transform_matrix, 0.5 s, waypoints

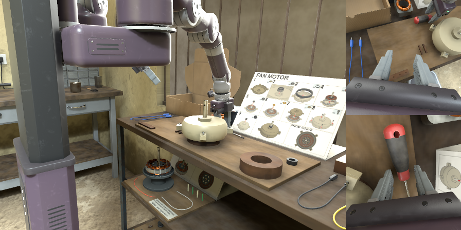R 568 32 38, 12 0 -99, 99 -1 12, 46. L 378 275 224, 56 -30 -77, -47 -88 0, 46. Base. Camera -242 -705 352, 57 78 -24, 81 -59 1
right matrix: 0.008 0.993 0.119 0.568 1.000 -0.008 -0.002 0.032 -0.001 0.119 -0.993 0.038; gripper: 0.046
left matrix: 0.680 -0.471 0.562 0.378 -0.361 -0.882 -0.302 0.275 0.638 0.002 -0.770 0.224; gripper: 0.046
base: 0.000 0.000 0.000

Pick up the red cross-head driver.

right matrix: 0.007 0.993 0.122 0.569 1.000 -0.007 -0.001 0.032 0.000 0.122 -0.993 0.031
